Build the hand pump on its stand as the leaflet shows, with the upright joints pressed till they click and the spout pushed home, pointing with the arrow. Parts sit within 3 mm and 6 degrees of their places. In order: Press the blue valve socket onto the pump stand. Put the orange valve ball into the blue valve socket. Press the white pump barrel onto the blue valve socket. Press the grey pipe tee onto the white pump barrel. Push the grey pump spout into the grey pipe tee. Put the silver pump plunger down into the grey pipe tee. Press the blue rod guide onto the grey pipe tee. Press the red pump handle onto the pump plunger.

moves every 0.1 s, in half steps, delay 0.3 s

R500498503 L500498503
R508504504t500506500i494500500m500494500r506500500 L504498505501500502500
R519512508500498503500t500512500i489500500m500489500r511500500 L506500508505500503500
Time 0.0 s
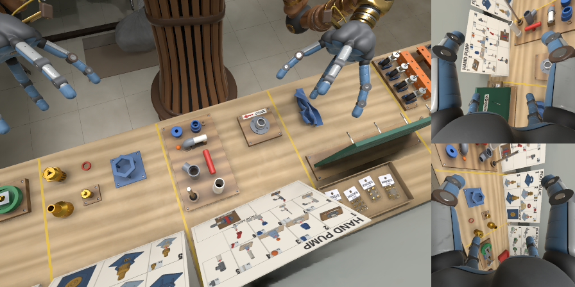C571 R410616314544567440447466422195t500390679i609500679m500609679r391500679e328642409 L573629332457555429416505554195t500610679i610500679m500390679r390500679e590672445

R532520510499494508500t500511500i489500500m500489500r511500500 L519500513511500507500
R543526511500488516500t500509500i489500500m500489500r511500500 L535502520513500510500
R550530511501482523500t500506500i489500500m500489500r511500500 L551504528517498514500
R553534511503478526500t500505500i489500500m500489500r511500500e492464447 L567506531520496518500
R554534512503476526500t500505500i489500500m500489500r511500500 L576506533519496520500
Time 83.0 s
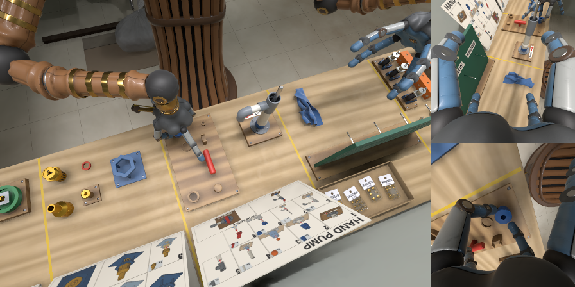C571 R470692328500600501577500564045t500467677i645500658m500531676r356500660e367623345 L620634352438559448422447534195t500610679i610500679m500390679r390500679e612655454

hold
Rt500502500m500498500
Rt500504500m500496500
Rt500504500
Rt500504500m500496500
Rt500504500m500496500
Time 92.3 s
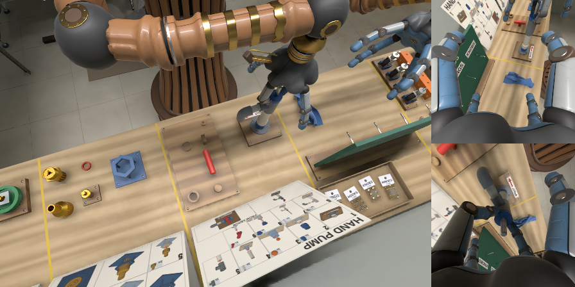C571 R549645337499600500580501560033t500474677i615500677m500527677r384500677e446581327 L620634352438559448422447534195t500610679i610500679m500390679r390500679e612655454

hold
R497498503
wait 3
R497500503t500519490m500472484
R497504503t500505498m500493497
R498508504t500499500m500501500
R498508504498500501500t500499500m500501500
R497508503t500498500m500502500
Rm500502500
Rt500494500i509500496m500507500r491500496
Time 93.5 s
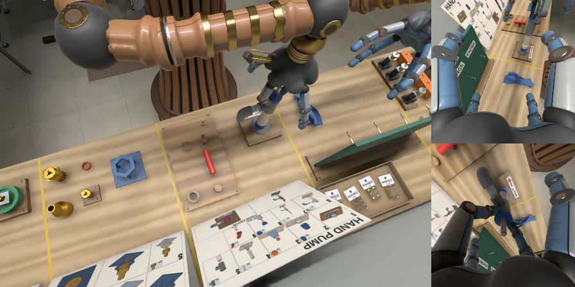C571 R548645338498600500580501560037t500471678i615500677m499528678r384500677e446581327 L620634353438559448422447534195t500610679i610500679m500390679r390500679e612655454

Rt500492500i517500491m500507500r483500491
Ri517500490m501506501r481500489
Rt500497501i516500489r485500490
Ri514500490r488500491
Rr490500492
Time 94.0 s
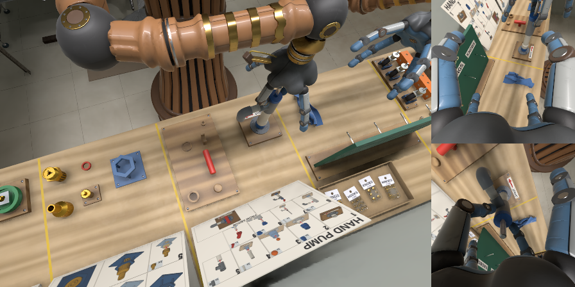C571 R548646338498600500580502560051t500464678i627500672m499535678r372500672e446581327 L620634353438559448422447534195t500610679i610500679m500390679r390500679e612655454

R497496503i508500494r493500494
R497488503r496500496
R498480501
R498472501r496500496
R498464504r497500497
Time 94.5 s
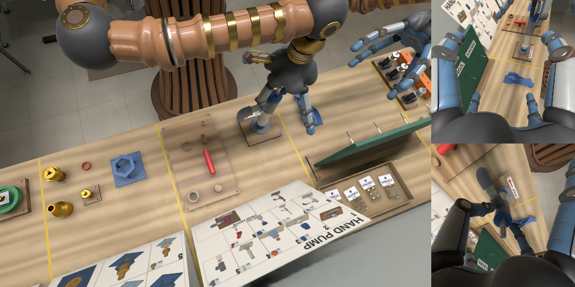C571 R548646338498600500580502560054t500463679i645500659m500537679r356500659e446581327 L620634352438559448422447534195t500610679i610500679m500390679r390500679e612655454

R498454504r497500497
R497448503r497500497e506470501
R494448502r497500497e503472500
R490456503500502500500r497500497e497478500
R483466504
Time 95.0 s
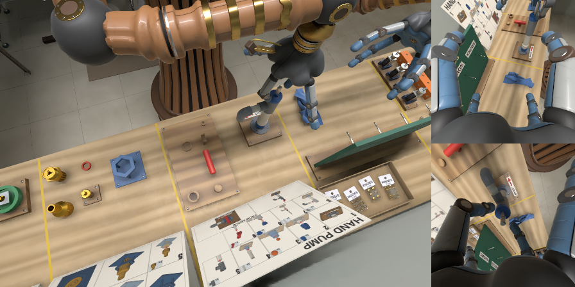C571 R548636338498600500580502560054t500463679i646500658m500537679r359500662e446577327 L620634352438559448422447534195t500610679i610500679m500390679r390500679e612655454

R473476504500504500500r497500497
R463488505500506500500r497500497
R454500501500506500500
R448512496500506500500r495500496
R445522493500508500500r494500495e453516490
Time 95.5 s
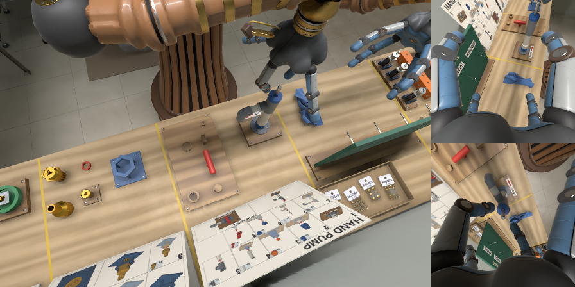C571 R544627338498600499582502557054t500463679i646500658m500537679r362500664e443571326 L620634353438559448422447534195t500610679i610500679m500390679r390500679e611655454

R443530487503510500500e448514491
R445532483503510500500r495500496e451518494
R448534478500508500500r495500496
R451536475500508500500r495500496
R453540474500510500500r497500497
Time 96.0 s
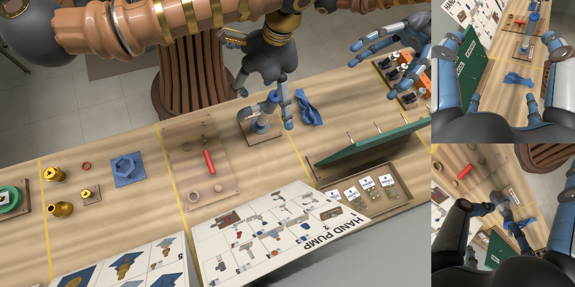C571 R530633335499600500586501551054t500463679i646500658m500537679r360500663e429575323 L620634353438559448422447534195t500610679i610500679m500390679r390500679e612655454

R456538472500510500500
R459540469500510500500
R462540466500510500500
R462542466500508500500e466516502
R465542464497508500500e471516503
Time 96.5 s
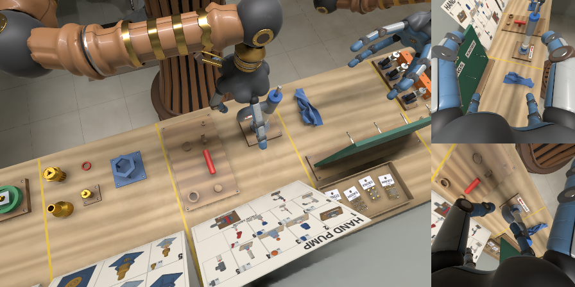C571 R518643328499600500590500543054t500463679i646500658m500537679r355500658e416582323 L620634353438559448422447534195t500610679i610500679m500390679r390500679e612655454

R465540461497510500500e473522504
R468540461500508500500e475522505
R471542462500504500500
R473544460499502498500
R474544459
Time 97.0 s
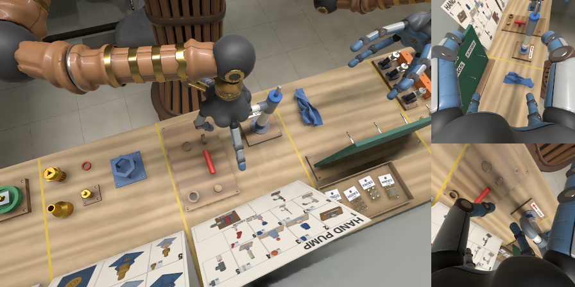C571 R509655317499600500594501535054t500463679i646500658m500537679r354500658e406588323 L620634353438559448422447534195t500610679i610500679m500390679r390500679e612655454

R477546462
R480546462
R482546466e500516503
R487544472
R491540479
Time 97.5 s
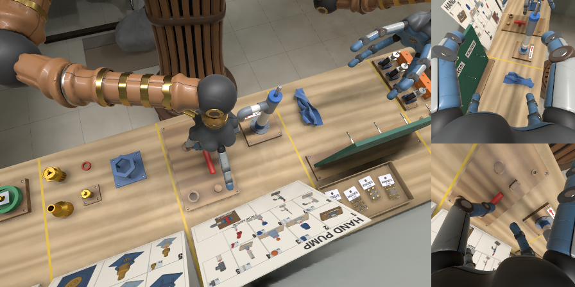C571 R502668306500600500594500534054t500463679i646500658m500537679r354500658e400595325 L620634353438559448422447534195t500610679i610500679m500390679r390500679e612655454

R493534488
R494526492
R496518498
R497512500
R498506501
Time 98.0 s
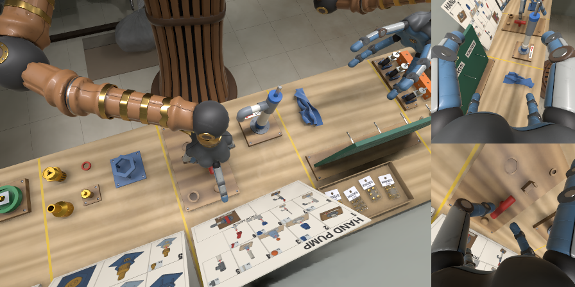C571 R500679299500600500594500534054t500463679i646500658m500537679r354500658e399600326 L620634352438559448422447534195t500610679i610500679m500390679r390500679e612655454

hold
hold
R498508501t500501500m500499500
R500522500t500507500m500494500
R500534500t500506500m500496500
R498538501t500508497i498500501m500488496r503500502e508516504
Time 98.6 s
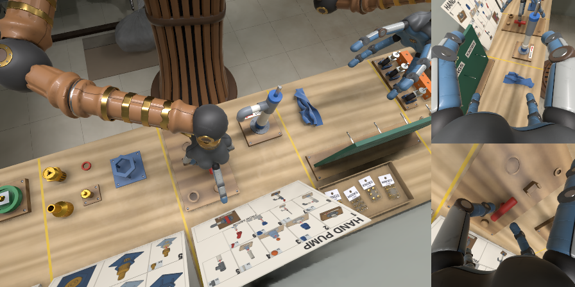C571 R500682299500600500594500534054t500463679i646500658m500537679r354500658e399602327 L620634353438559448422447534195t500610679i610500679m500390679r390500679e612655454

R498532501t500502500i500500499m500498500r499500500e510512502
R498522501t500504501i501500499m500497501e507510502
R497510503t500502501m500499502
Rt500506497i499500501m500491496r501500501
Rt500517491i493500506m500474487r506500505
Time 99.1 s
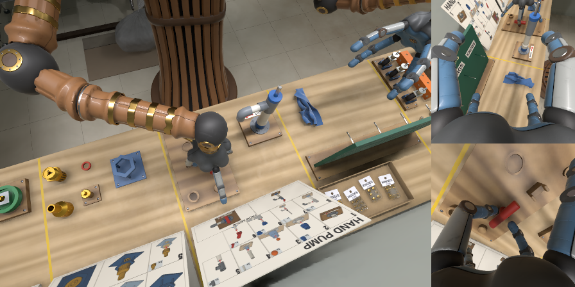C571 R500691299500600500594500534037t500471677i644500659m500528677r356500659e401605328 L620634352438559448422447534195t500610679i610500679m500390679r390500679e612655454

Rt500503499i499500501m500495498r501500501
Rt500495503i502500498m500508504r498500499
Rt500498501i502500498m500502501r498500499
R498500501t500513493i495500504m500481489r505500504
Rt500525485i492500506m500465476r508500507
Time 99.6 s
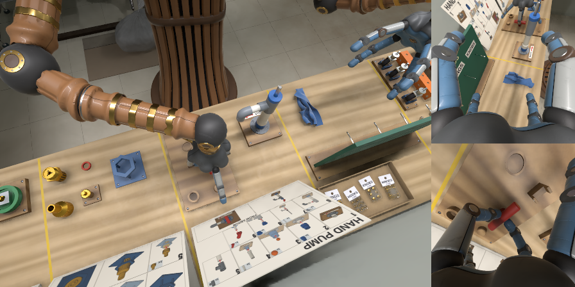C571 R500692299500600500594500534015t500481674i643500660m500516673r357500660e400606328 L620634353438559448422447534195t500610679i610500679m500390679r390500679e612655454

Rt500495504i502500498m500509505r498500498
Rt500503499i502500499m500497499r498500499
Rt500514492i497500503m500482489r501500500
Rt500523484i492500506m500468476r506500505
Rt500521485i492500506r508500506
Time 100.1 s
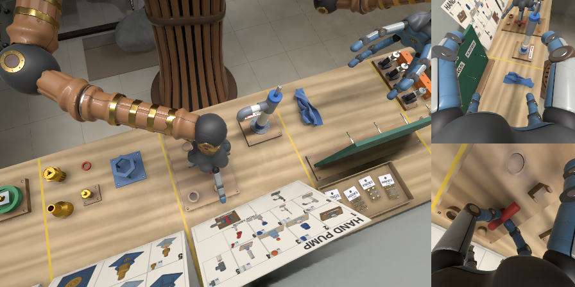C571 R500692299500600500594500534014t500481675i639500663m500515673r359500662e401606328 L620634352438559448422447534195t500610679i610500679m500390679r390500679e612655454

Rt500522486i492500506m500469478r508500506
Rt500521486i492500505r508500506
Ri492500505r508500505
Ri492500505m500469477r507500505
Ri492500505r504500502
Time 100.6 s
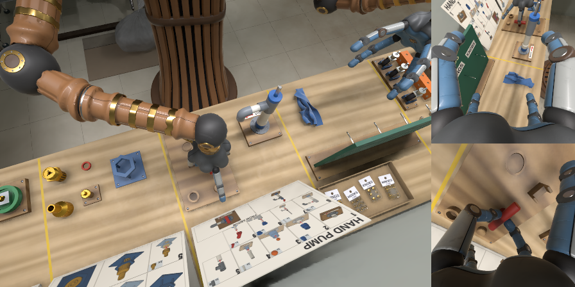C571 R500692299500600500594500534013t500483675i635500666m500515673r364500666e401606328 L620634352438559448422447534195t500610679i610500679m500390679r390500679e612655454

R498496501i492500504r503500502
R498484501i496500502r499500499
R500468503i497500501
R504448507i497500501
R513432515
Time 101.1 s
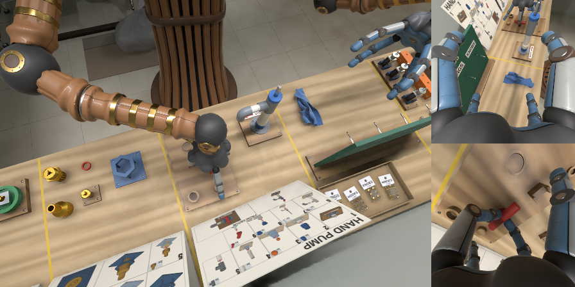C571 R500692299500600500594500534013t500483675i622500675m500515674r376500674e401606328 L620634353438559448422447534195t500610679i610500679m500390679r390500679e612655454

R525420524e525460487
R534414529i498500501m499469477e530452486
R539412532
R541414534
R540416537
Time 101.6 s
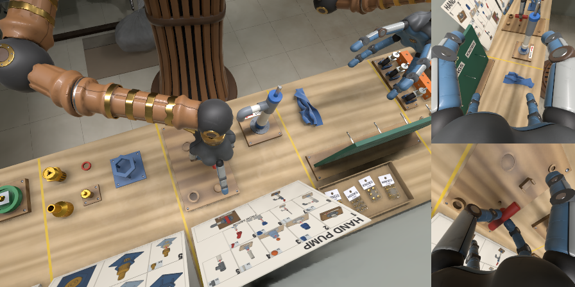C571 R503677301500600500594500534013t500483675i617500677m500515674r376500674e402599326 L620634353438559448422447534195t500610679i610500679m500390679r390500679e612655454

R543416540e548456492
R547418542e552456494
R549420540e551458497
R551424543e558462499
R552426545e558462501
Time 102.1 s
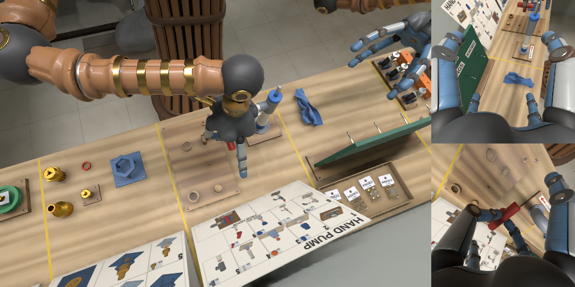C571 R515654311500600499594500534013t500483675i615500677m500515674r376500674e411587323 L620634352438559448422447534195t500610679i610500679m500390679r390500679e612655454

R554430546e563464505 Le503500497
R555432548e566464505
R560438551e570468510 Le503502497
R562444550e571466514
R556462550e565480514 Le502500496
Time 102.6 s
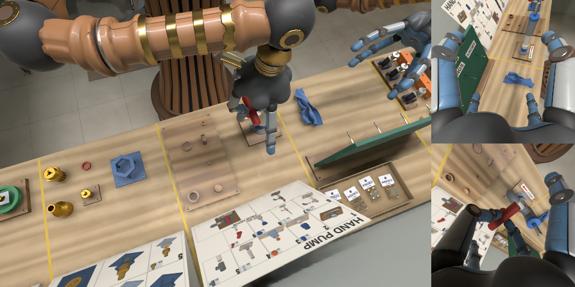C571 R530633322500600499594500534013t500483675i615500677m500515674r376500674e426576323 L620634353438559448422447534195t500610679i610500679m500390679r390500679e611654454

R547474542e555488514
R531494529e540496511
R515512519
R505508509
hold
